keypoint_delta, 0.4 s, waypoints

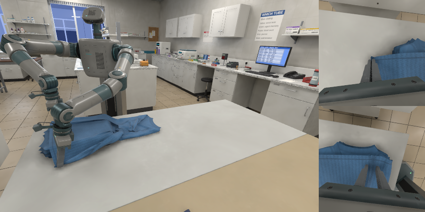R -583 479 810, 0 100 0, -43 0 91, 29. L -440 539 559, -21 97 -8, -63 -7 77, 3. Base. Camera 555, 1 38 92, 100 -4 0

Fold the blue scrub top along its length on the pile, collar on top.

R503501494500500503504500495 L500501500497500503503500496 B500500500
